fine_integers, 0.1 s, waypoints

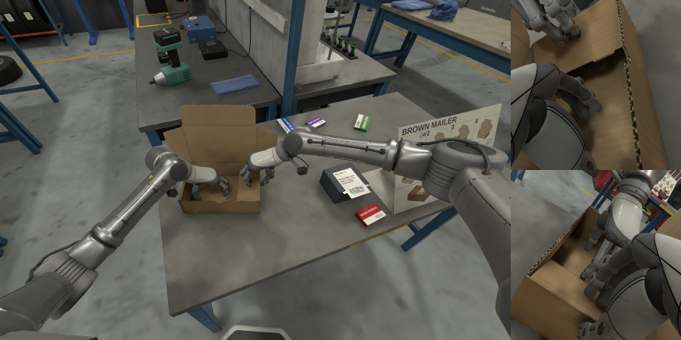R 605 31 78, -1 17 -99, -6 98 17, 28, tips 15 27 134, 26 71 135, 6 71 134, -11 44 71. L 584 188 18, 1 -1 -100, -40 92 -1, 74, tips 11 -6 134, 26 -96 135, 7 -96 135, -11 -44 71. Base. Head 3 49. Camera 130 4 696, 65 4 -76, 6 -100 0
60543,3128,7827,1023,-31247,-2643,2788,1466,2698,13435,2553,7143,13524,636,7069,13437,-1081,4353,7143,58394,18815,1834,-6441,30680,-164,7422,1122,-570,13412,2593,-9589,13513,680,-9633,13539,-1070,-4357,7132,0,0,0,590,8577

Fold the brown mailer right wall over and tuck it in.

60550,3353,6452,886,-31407,82,967,1534,3694,13219,2500,6823,13468,636,6909,13383,-1081,4353,6844,58285,18769,1013,-6331,30746,-353,5937,1212,-1407,13400,2589,-9602,13513,695,-9381,13620,-1072,-4357,7141,7,-18,-11,481,8577
